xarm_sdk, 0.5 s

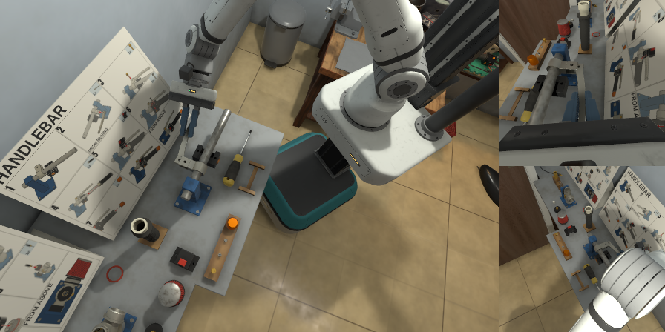R 571 -170 106, 54 58 -61, 74 -67 0, 11. Camera 685 174 745, -30 -26 -92, -85 52 13
arm.set_servo_cartesian([570.7, -169.6, 105.9, 179.8, -52.4, 47.8])
arm.set_gripper_position(81)

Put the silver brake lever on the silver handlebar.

arm.set_servo_cartesian([565.7, -161.8, 107.2, 179.3, -52.1, 48.4])
arm.set_gripper_position(0)
